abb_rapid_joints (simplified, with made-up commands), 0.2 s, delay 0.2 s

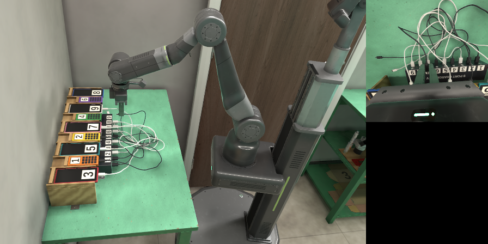R joints -4 37 78 -1 65 -9, 586 -29 129, 0 -1 -100, -24 97 -1, 10. Torso joints 357. Camera 335 990 895, -1 -79 -61, -99 -7 11
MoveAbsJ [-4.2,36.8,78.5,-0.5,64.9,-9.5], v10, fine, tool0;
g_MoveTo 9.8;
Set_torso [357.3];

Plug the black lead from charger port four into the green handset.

MoveAbsJ [-5.6,42.6,70.5,-0.4,67.0,-8.0], v200, fine, tool0;
g_MoveTo 0.0;
